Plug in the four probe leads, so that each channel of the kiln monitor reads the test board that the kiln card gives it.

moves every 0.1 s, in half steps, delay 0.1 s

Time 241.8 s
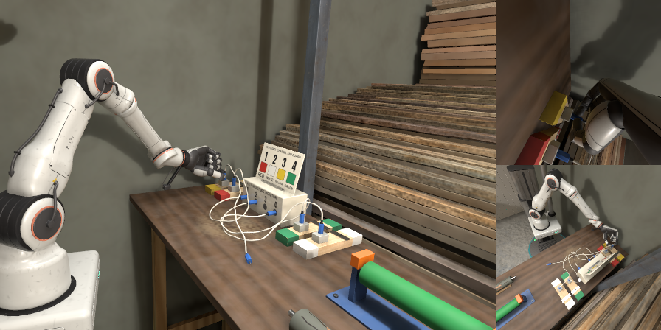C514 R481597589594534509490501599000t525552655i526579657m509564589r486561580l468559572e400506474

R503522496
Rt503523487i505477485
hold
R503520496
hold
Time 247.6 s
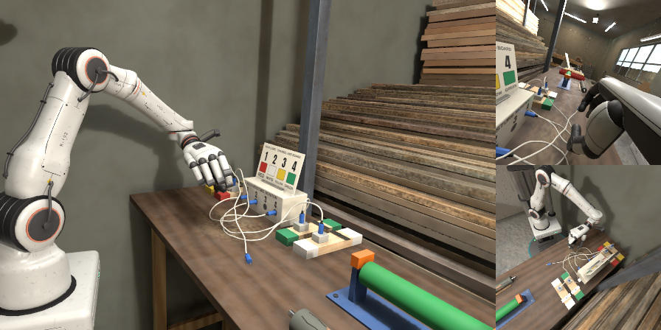C514 R488586498543586474522461410019t524538654i524595657m509562605r486557594l470555584e403501462

R523512441520548491500
R523514441518548490500
R525516441518550490500
R526516443516550490500
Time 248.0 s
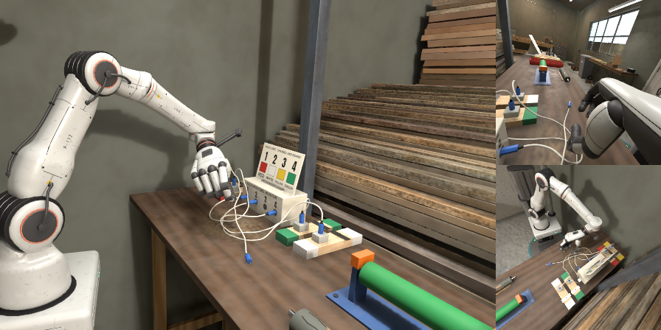C514 R493590486540587471485475404019t524538654i524595657m509562605r486557594l470555584e410503462

R524516443515550492500
R524518443513550492500
R526518443513550492500
R526520445511550492500
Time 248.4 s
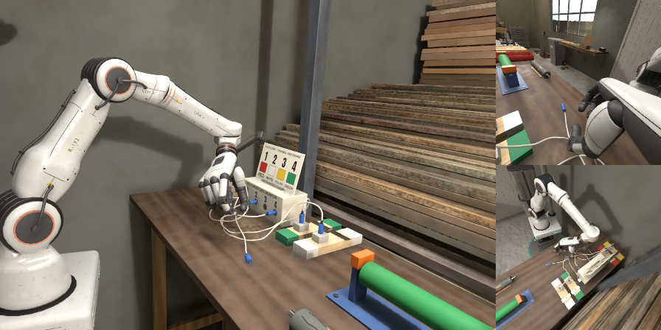C514 R498594473534588466448487416019t524538654i524595657m509562605r486557594l470555584e420506460

R526522447511550494500
R526524447509552495500
R525524449509552495500
R525526449507552495500
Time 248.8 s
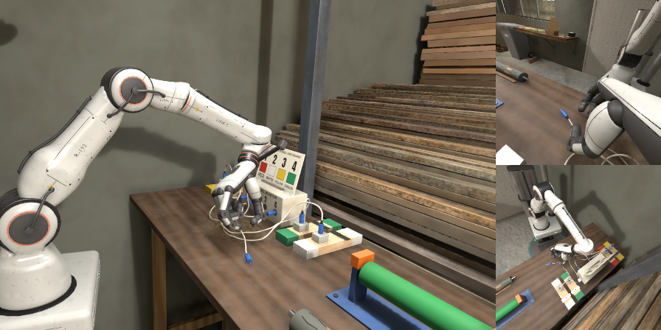C514 R503599463525589461422494438019t524538654i524595657m509562605r486557594l470555584e428510458

R523526451507550495500
R516530456507544497500
R511528465504536499500
R505522477502522498500
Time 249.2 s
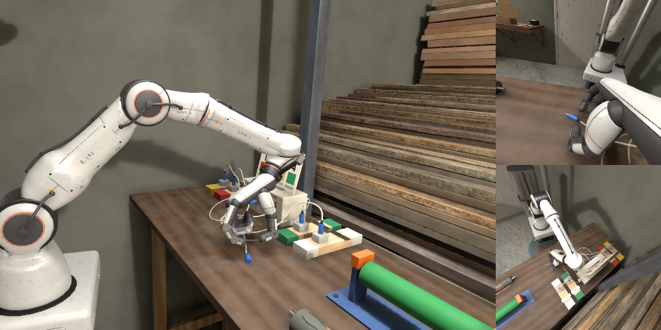C514 R507606453511590458404499473019t524538654i524595657m509562605r486557594l470555584e441518453

R500512486502510498500
R497504493
R499498496500500500500
hold
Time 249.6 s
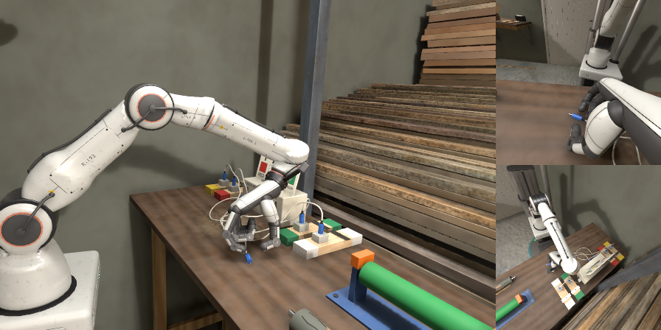C514 R507608451509590458402500478019t524538654i524595657m509562605r486557594l470555584e443519452

hold
R498500500t500502500i500498499m500499500
R496504499t500504499i500496498m500499498r500501498l500501498
R494508497500502500500t500504500i500497500m499500500r499500500l500501500
R494508497500504500500t500501500i500499500
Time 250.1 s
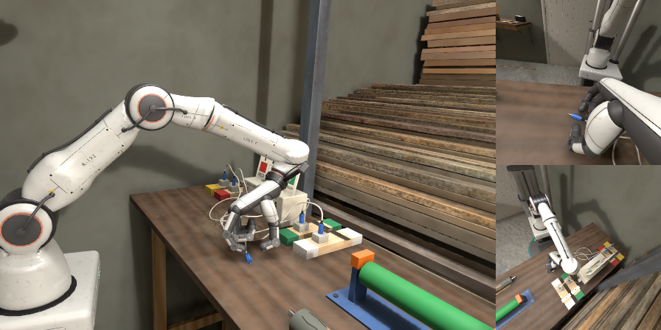C514 R506608451509590457402499478015t524541654i524592655m509562604r486557593l470555584e443519452

R494506497502504500500t500499501i500500501m500500501r500500501
R494506497502504500500t500498500
R494506497t500501499i500497499m500500499r500500499l501500499
R494508497500502500500t501500500i500499500m500500501r500500501l501500500
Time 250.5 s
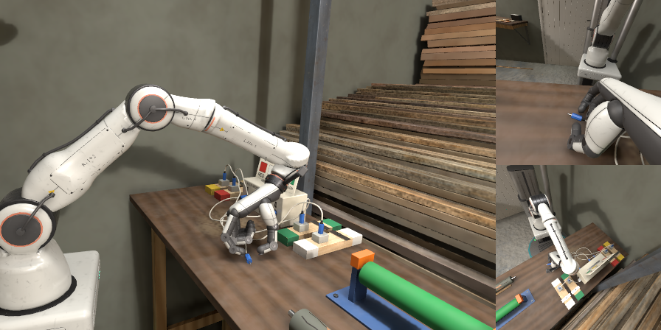C514 R505610451508590458402499481015t524540654i525592656m509562605r486557593l470556584e443519451

R492506497500502500500t500503499i500498499m500500499r500500499
R492508497t500501501i500499501m500500501r500500501
R494508497t500501500i500499500
R494508497t500503500i500497499m500500498r500500498l500500498
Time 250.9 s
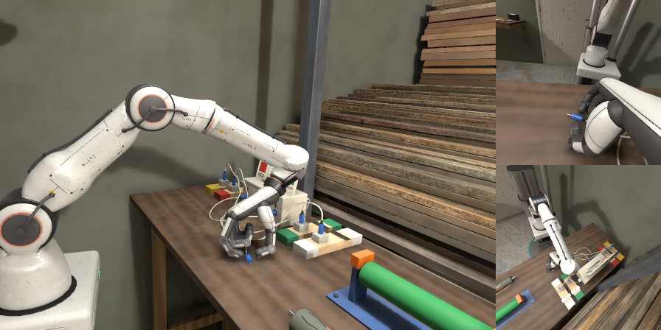C514 R504612451507590457402499482013t524542654i525591656m509561605r486557593l470556584e443519451

R492508497t501500500i500499500m500501501r500500501l500499500
R492508497t500502499i500497499m500500499r500500499l500500499
R500498500t500504499i501496499m500500496r500501496l500501497
Rt500505499i501496499r500500496l501501496
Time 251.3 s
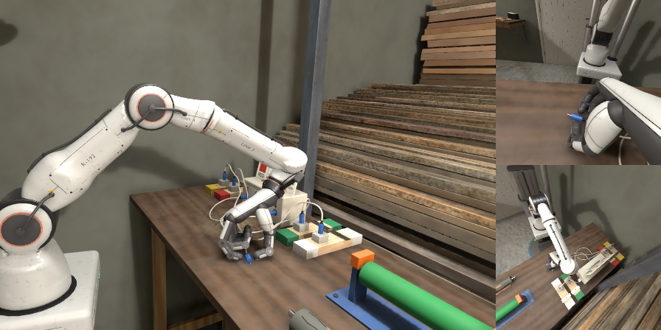C514 R503613450507590457402500482010t525543653i525588655m509562604r486557593l470555583e443519451

Rt500504499m500500495r500500496
Rt500503500m500500496r500500496l501501497
Rm500500496l501501497
Rm500500496r500501496l501501497
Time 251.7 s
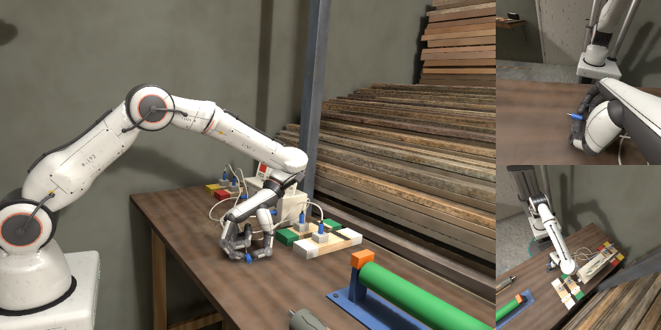C514 R504613450507590457402499482003t525548653i526585655m509562597r486557587l470557579e443519451

Rt500494502i499505502m500500505r500500504l500499503
Rm500500509
Rt500504502i500497502m500500510r499500508l500498507
R498500498t499506501i500496501
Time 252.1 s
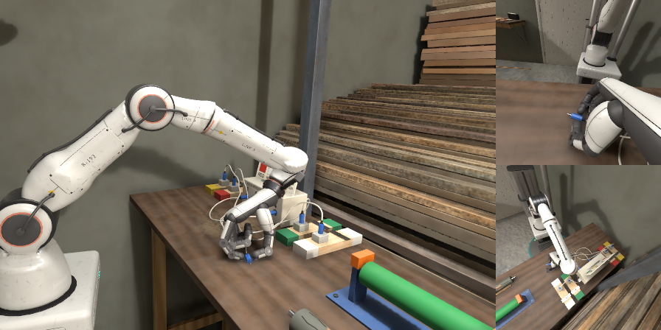C514 R504613451507590457402499482009t525545654i525589656m509561602r486557590l470556581e443519451

Rt499507500i500495500
Rt499504500i500495500r500500501
Ri501495500
Rt500497500i500499500
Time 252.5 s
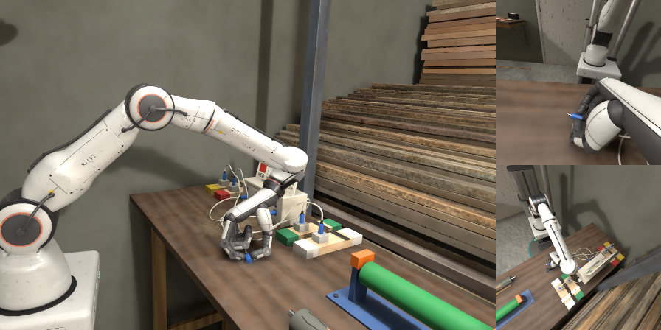C514 R504613450507590458402499482000t525551655i525584657m509561606r486557594l470555584e443519451

Rt500500498i500499498m500501499r500500499l500500499
Rt500502497i500497497m500500496r500500496l501501497
Rt500505498i501496498m500499495l501501496
Rm500500495r500500496
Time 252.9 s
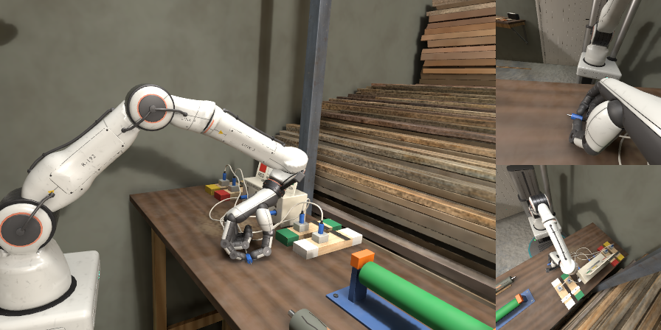C514 R504613450507590458402499482000t525551653i526582656m509562603r486557592l470556583e443519451

Rt500503500m500500495r500500496l501501496
Rt500501500i500499500m500500495r500500496
Rm500500496r500501496l500501497
Rm500501497r500501497l500501497
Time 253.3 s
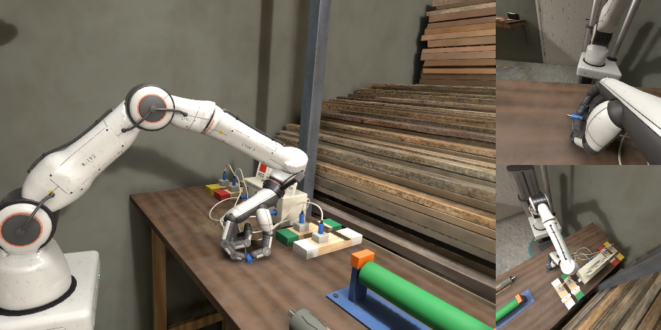C514 R504613450507590458402499482000t525552654i526582656m509561598r486557587l470557578e443519451

Rr500502498l500501498
R498494500t500502500i500497499m500501498r500502498
R496486499t500502499m500501498r499502498l500500499
R488466502500492498500t500503499i500496498m500501497r499501497l500500498
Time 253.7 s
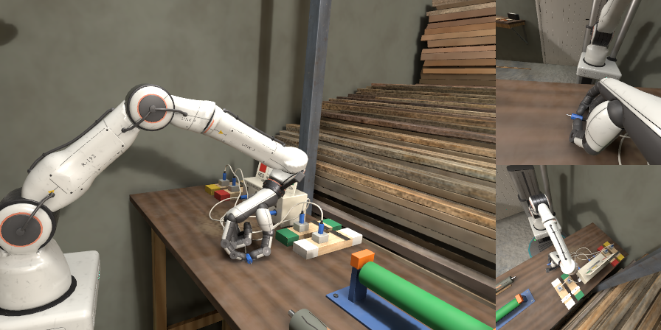C514 R503613451507590457402499482000t525551654i526581656m509563594r486559584l470558576e443518451

R477444507502480498500t501504499l500501498
R464428515502466498500m500500498r500501498
R455426520502456498500t501505498i501495498m500500498r500501498l500501499
R450430527502450498500t500506498i501494498
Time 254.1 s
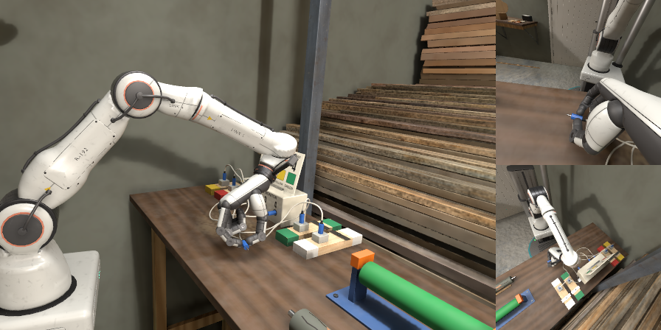C514 R500603452514591460405501468000t525552654i526581656m509563592r485560581l469559574e433510451

R451440531502448500500t500507497i501494497m500501498r500501498l500500499
R454450538502446500500t501507497i502493497
R462462539502448500500t501508497i501492496
R467472546502448500500
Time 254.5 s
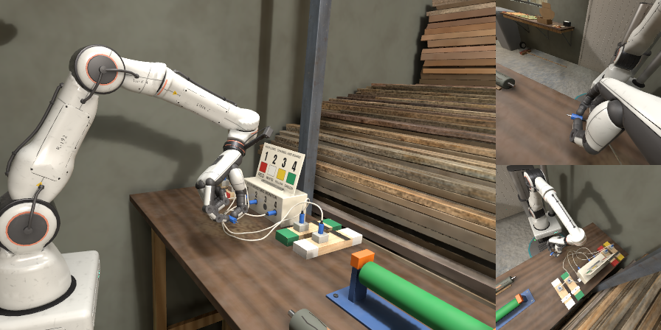C514 R489589461531591473429504430000t525552654i526581657m509564589r486561580l468559573e410497447

R479484549500448500500t501509496i501492496
R488494555500448500500
R497504562502448500500
R506512568504448501500
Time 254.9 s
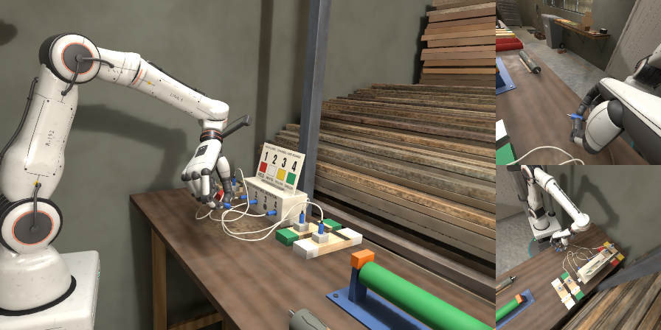C514 R486586474539591488462504408000t525553654i526580656m509564589r486561579l468559573e401494445

R518522571502446498500
R528530575502446498500
R535538580502446500500
R545542581504446499500
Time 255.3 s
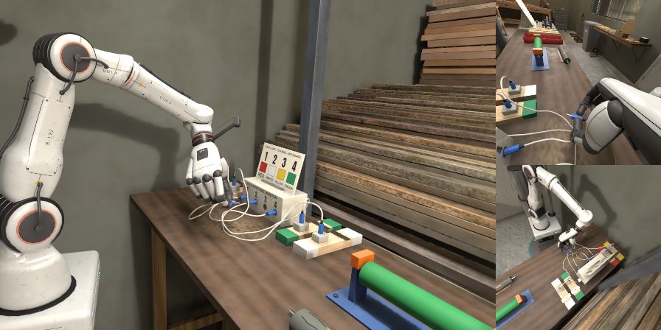C514 R491592491540592504502504400000t525553654i526580656m509564589r486561579l468559573e401495448

R551542580504448499500
R554540574502454498500
R553534564503462496500
R546524549502472498500
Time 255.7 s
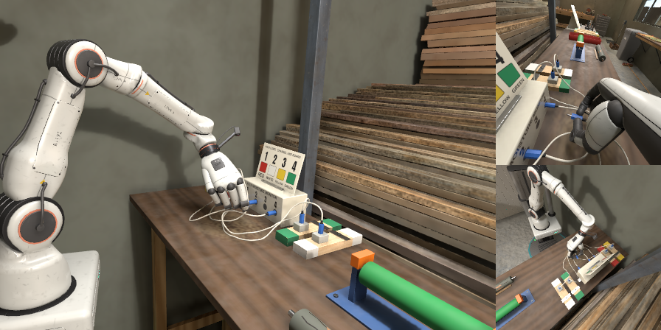C514 R502602510535592518537504407000t525553654i526580656m509564589r486561579l468559573e406499455

R530510529504484499500
R517502510
R508498501502498498500
Rt501507497
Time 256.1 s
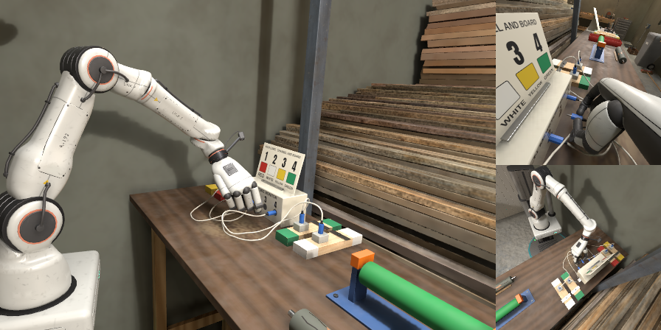C514 R508604516534591523547505412000t525553654i526580656m509564589r486561579l468559573e408500457

Rt500504498i501495498l501500499
R499498496502500498500t500503499l501500500
Ri501496498m500500501
Rr500500501
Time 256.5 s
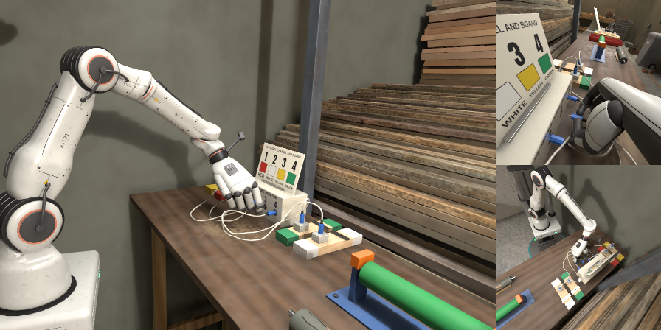C514 R508604516534591523547505412000t524552654i526581657m509564589r486561579l469559572e408500457

Rl501500501
R502498498t501507497i501493497m500499501
R504498501500502500500t501509496i501491496
R504500503m500500499
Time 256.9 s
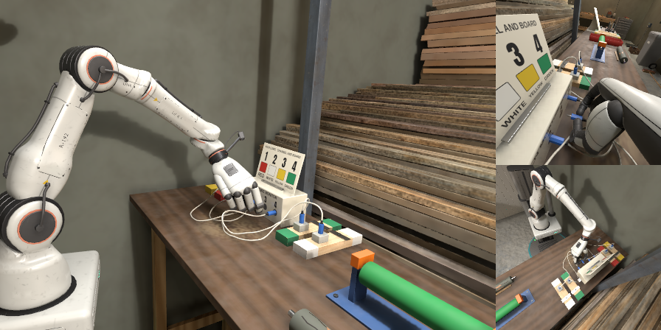C514 R508604516534591523547505412000t524552654i526580657m509564590r486561580l469559573e408500457

R504500503500502500500t501509496r499500499l500500499
R506500503500502500500
R506500503500502500500
R506500503
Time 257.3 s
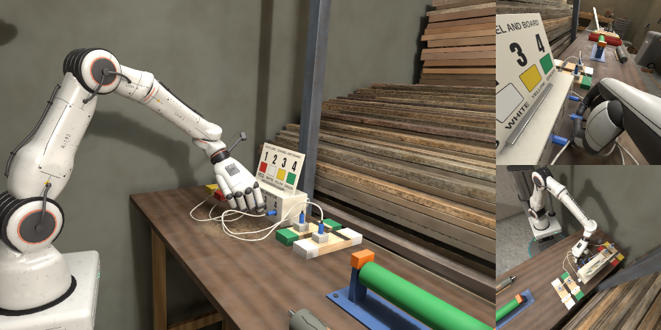C514 R509605517534591523546505411000t524552654i526580657m509564589r485561580l469559572e409501458

R506500501
R506498501
R506498501
R506498503
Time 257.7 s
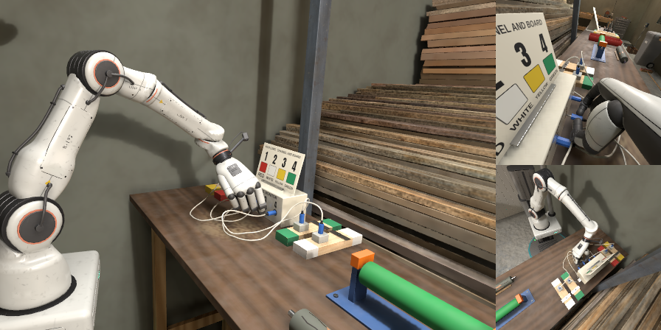C514 R511605518534591522545505411000t524552654i526580657m509564589r485561580l468559572e411502460

R506498503t502511495i502489494
R506498501t502513494i502487493
R504498501t503515493i503485492
Rt503517492i503484491
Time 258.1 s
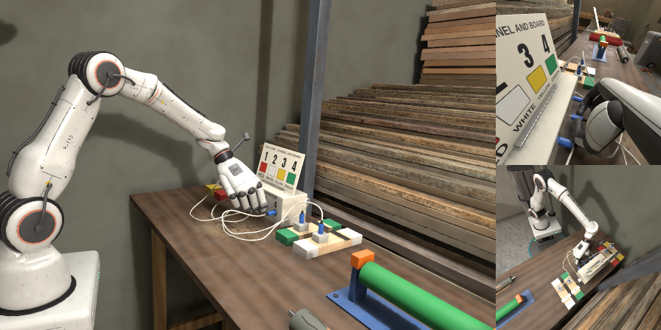C514 R512605518534591523545505411000t523553654i526580656m509564589r485561580l468559572e411502460

Rt504519491i504482490
Rt504520490i504481489
R504498501
hold
R506498503
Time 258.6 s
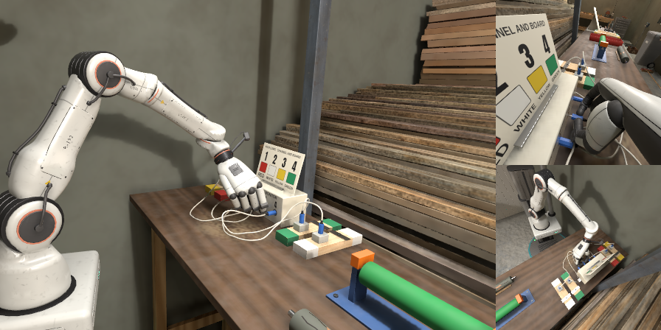C514 R512605518534591523545505411000t523553654i526580656m509564589r485561580l468559572e411502460

hold
hold
R506498501
hold
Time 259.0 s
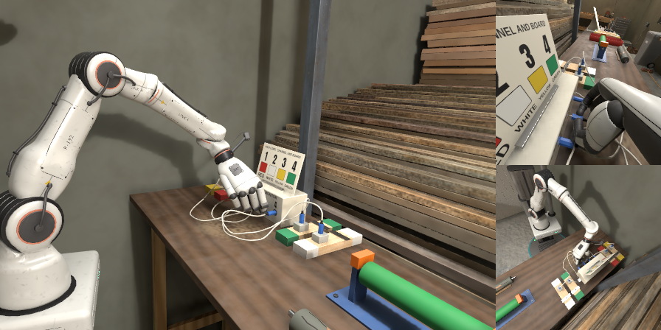C514 R512605519534591523545505411000t523553654i526580656m509564589r485561580l468559572e411502460

hold
R508498503t505521489i505479488
R509498505t505523488i505478487
R510500503t505523487
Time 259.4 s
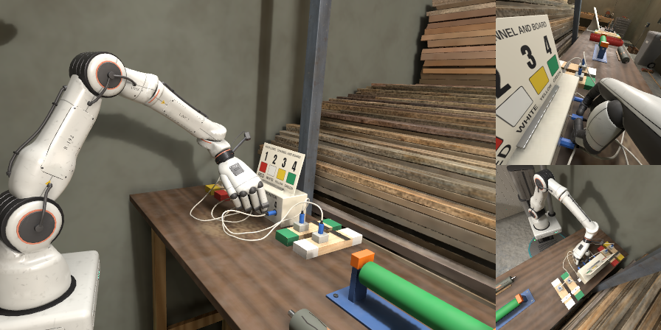C514 R513605519534591523545505411000t522553655i526580657m509564589r485561580l468559572e412503460

R510500503i505477486
R509500505
R511500506
R511500506
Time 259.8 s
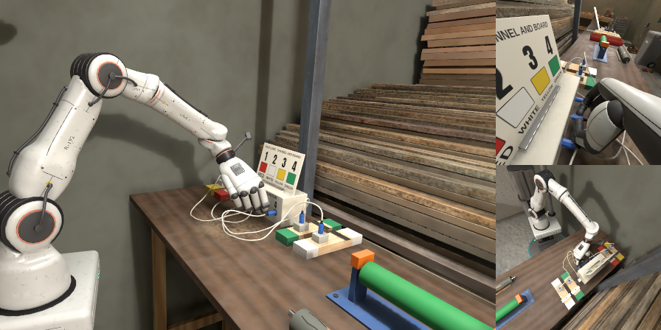C514 R513605519534591523545505411000t521554654i526580657m509564589r485561580l468559572e412503461

R511500506
R513500508
R515500508
R515500508
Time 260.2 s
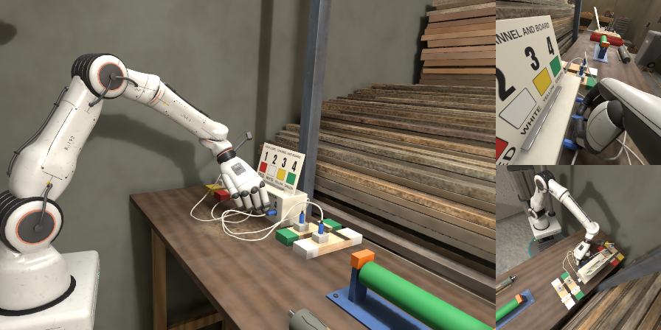C514 R514605520534591523545505411000t520554654i526580657m509564589r485561580l468559572e413503461

R515500508
R515502508
R513500506
hold
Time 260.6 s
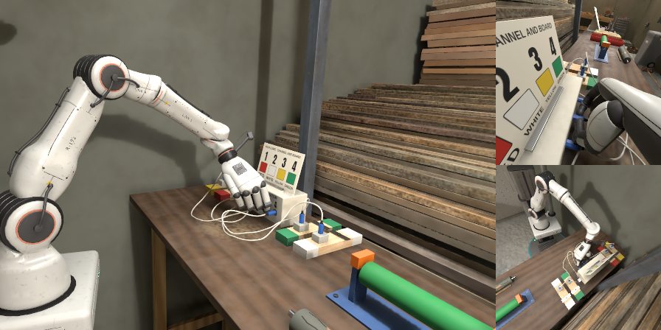C514 R515605520534591523545505411000t520554654i526580657m509564589r485561580l468559572e413504462

hold
R504500501
R497500495t506517491i504482490
R495502495t502506497i501494497
Rt499500500i500501500
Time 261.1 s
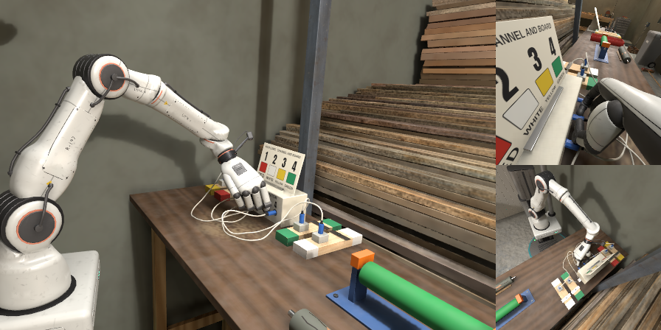C514 R515605520535591523545505411000t521553654i526580657m509564589r485561580l468559572e413503461

Rt499499500i500502500
Rt499498500i500502500
Rt499497500i499502500
Rt500494500i499506500m500499502r500499502l500499502
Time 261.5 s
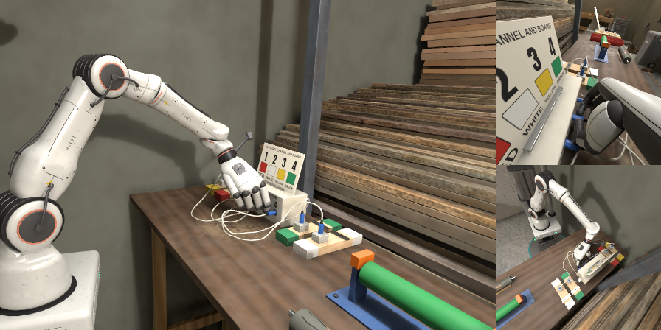C514 R515605520534591523545505411000t521552654i526582657m509564589r485561580l468559572e413503461

Rt502493500m500499508r500498506
Rt503492501m500497511r500498505l501497507
Rt504492501m499498511r500498509l501499504
Rt503493501i500504500m499500503l502498507
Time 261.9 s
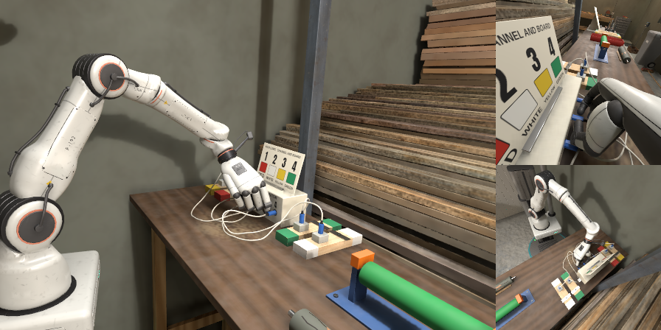C514 R514605520534591523545505411004t523548653i525585656m509562596r485559584l468558575e413503461

Rt502494501m500500503r500499507l501499506
R496500497t501495501i499505500m500500503r500500503
R493494493i499505501m500500503r500500503
R489486490t499495501i498507501m500501503l501500501
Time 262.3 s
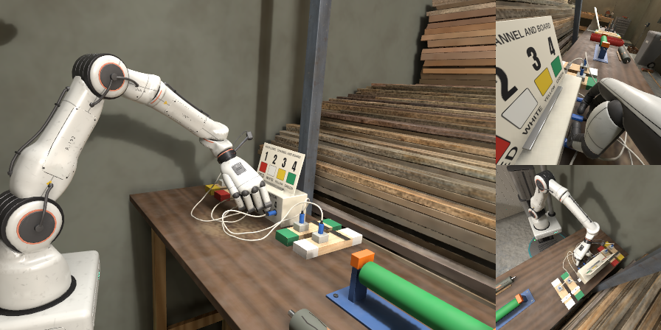C514 R514604520534591523545505411012t526541655i525588656m509561603r486557593l469555583e412503461

R484476488t499499500i499507501l501500501
R482472487t498502500i499502501
R489480490i500498500
hold
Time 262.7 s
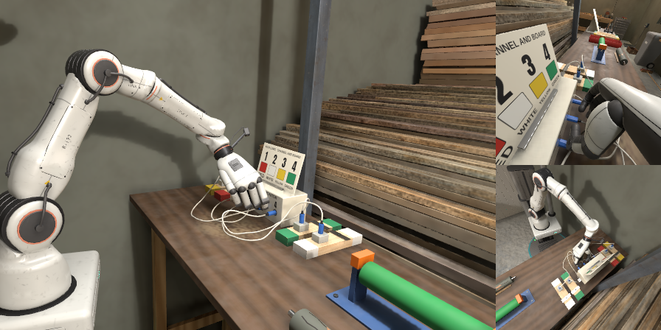C514 R511600518535591523545505411017t525540655i524594657m509562605r486557594l470555584e409501458

hold
hold
R496492497t500499500i500501500
R493486495t500497500i500503500
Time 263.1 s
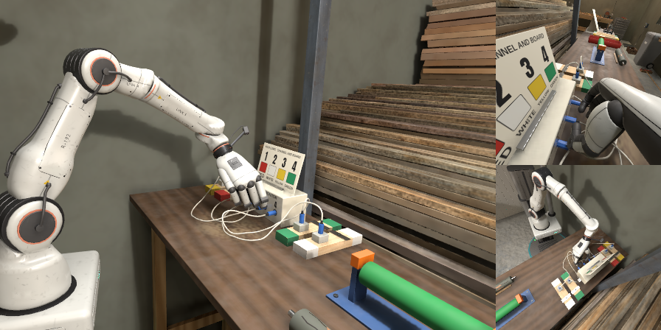C514 R511600518534591522545505411015t524541655i524592657m509562605r486557594l470555584e409501458

R489474492
R485464490t500497500
R478454485t500497500i500503500
R471448480
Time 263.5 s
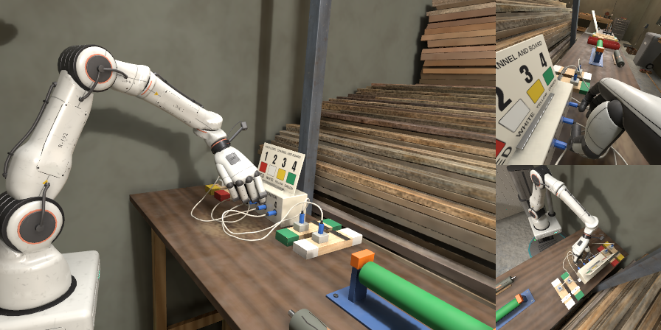C514 R509595517535591523545505411019t524538655i524595657m509562605r486557594l470555584e407499455

R465448479
R467456479
R474468484
R483480490
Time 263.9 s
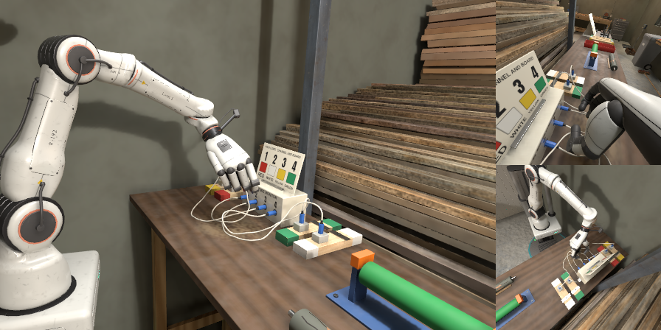C514 R501584512535591523545505411022t524536655i524598657m509562605r486557594l470555584e399495447

R493492493
hold
hold
hold
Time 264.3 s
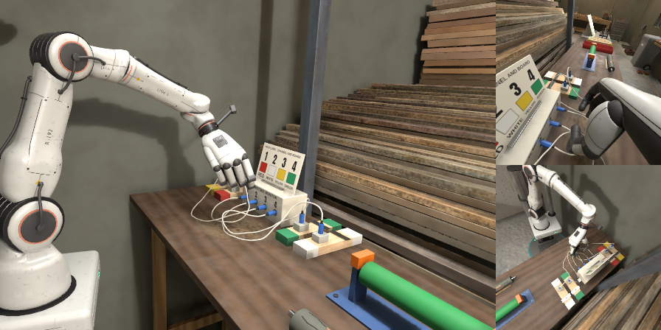C514 R500582511535591523545505411022t524536655i524598657m509562605r486557594l470555584e399494446

hold
hold
hold
hold
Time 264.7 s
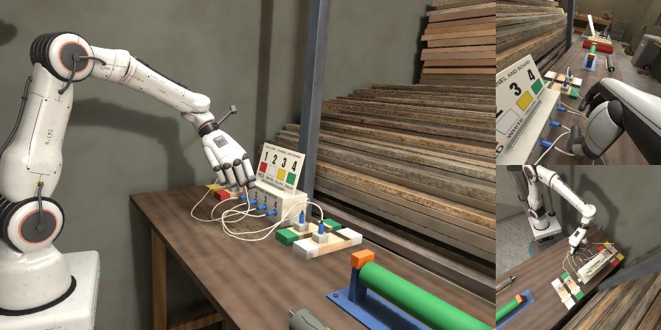C514 R500582511535591522545505411022t524536655i524598657m509562605r486557594l470555584e399494446

hold
hold
hold
hold
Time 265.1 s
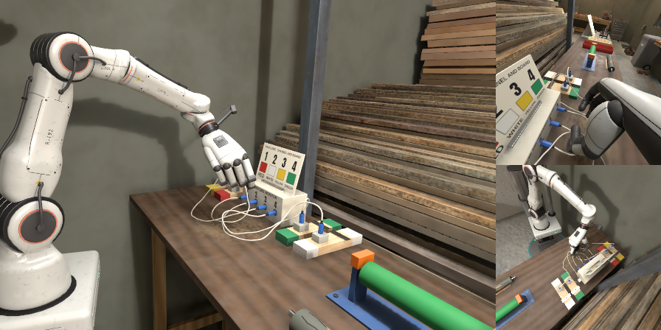C514 R500582511535591522545505411022t524536655i524598657m509562605r486557594l470555584e399494446

done
